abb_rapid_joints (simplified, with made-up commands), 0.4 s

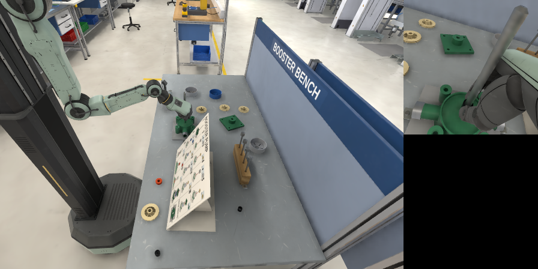R joints -15 -4 108 -6 -63 37, 558 144 98, 9 29 -95, 96 -26 1, 3, tips 20 41 148, 21 73 150, 8 54 76, -13 52 67. Torso joints 781. Base. Camera 565 -767 808, 8 73 -68, 100 -6 4
MoveAbsJ [-15.2,-4.5,107.9,-6.2,-62.9,37.1], v10, fine, tool0;
g_MoveTo 2.9;
Set_thumb [20.4,41.1,148.5];
Set_index [21.2,72.6,149.8];
Set_middle [8.4,53.8,75.8];
Set_ring [-13.4,51.7,67.0];
Set_torso [780.8];
Set_base [0.0,0.0,0.0];

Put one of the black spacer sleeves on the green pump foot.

MoveAbsJ [-15.3,-4.9,103.3,-6.8,-57.7,38.1], v80, fine, tool0;
g_MoveTo 0.0;
Set_thumb [22.4,56.1,143.5];
Set_index [23.2,58.6,144.8];
Set_middle [8.4,53.8,75.7];
Set_ring [-13.4,51.8,66.9];
